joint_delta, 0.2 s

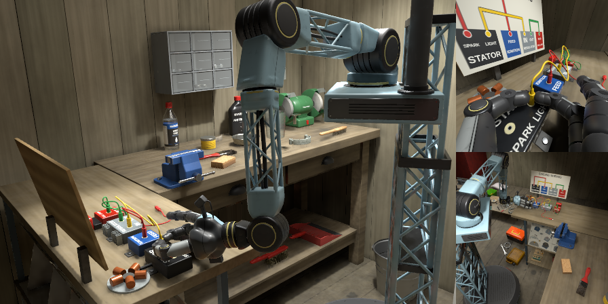R joints -63 77 11 95 64 -84 78, 518 596 52, 98 5 -20, 5 -100 -1, 6, tips 0 -16 157, 30 94 176, 0 14 160, -30 95 176. Torso joints 715. Base. Camera 32 1384 510, 34 -91 -25, -94 -34 -4

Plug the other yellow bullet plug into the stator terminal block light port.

R498499501503502498501499t500500499i500501500m500499499r500500500 B500500500
